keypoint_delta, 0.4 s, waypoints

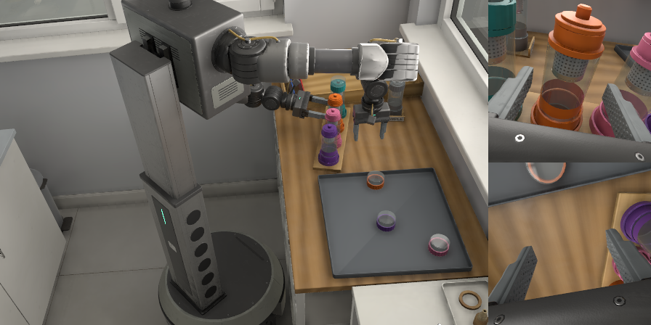R 320 1154 1348, 0 100 0, -100 0 -2, 76. L 205 1201 1573, 96 16 -24, -25 0 -97, 76. Base. Camera 1305, -6 68 74, 100 9 0

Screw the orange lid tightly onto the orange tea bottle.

R515558426494501527503500474 L531500492499501499500501499 B500500500
